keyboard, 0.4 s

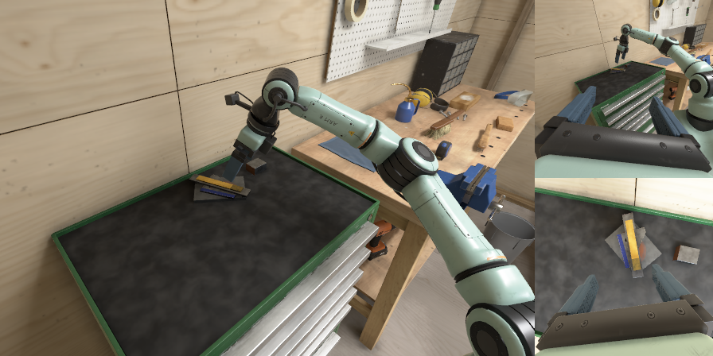R -54 406 624, -39 91 16, 37 0 93, 94. L 86 298 -33, -16 16 97, 94 32 10, 94. Camera 1495, 2 58 81, 100 -4 0

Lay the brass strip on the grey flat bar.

esc
